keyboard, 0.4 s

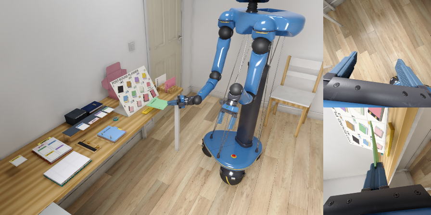R 25 844 1485, -100 9 -1, 8 99 8, 3. L 356 777 1082, -30 89 -35, -37 23 90, 94. Base. Camera 919, -2 51 86, 100 4 0

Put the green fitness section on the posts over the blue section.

R> x3 B 56 27 0.0
